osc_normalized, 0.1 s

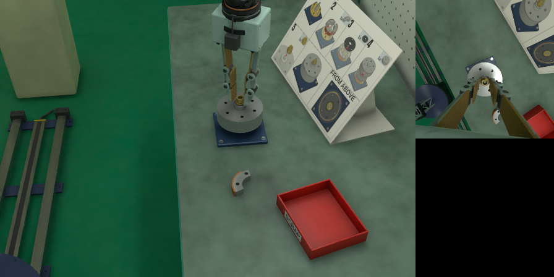R 880 165 127, 0 0 -100, 86 -51 0, 31. Camera 725 -929 999, 4 73 -68, 100 -9 -3

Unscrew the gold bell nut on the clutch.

[0.003, 0.002, 0.000, 0.000, 0.000, -0.005, 0.64]
